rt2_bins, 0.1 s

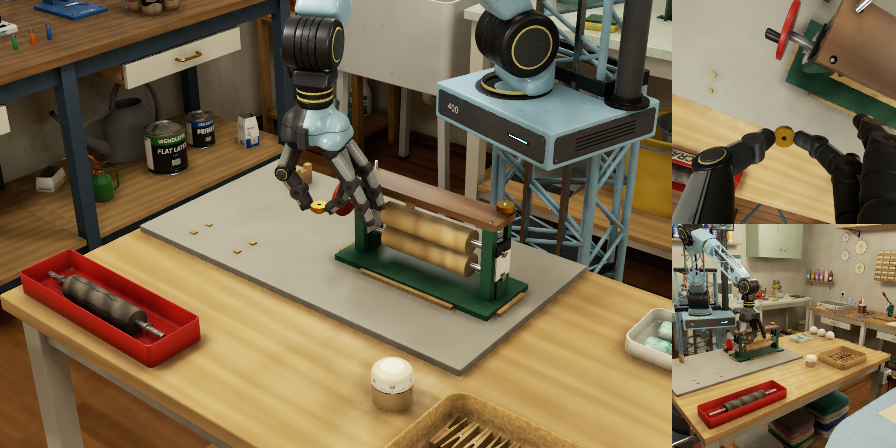R 660 185 168, 0 0 -100, -60 80 0, 22, tips 0 -24 175, 30 98 175, 0 22 177, -30 99 175. Base. Camera 1443 1498 936, -47 -75 -47, -84 54 -2

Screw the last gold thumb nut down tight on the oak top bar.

0 122 126 139 127 128 142 242 128 128 128 128 127 128 128 128 128 128 128 128 128 128 128
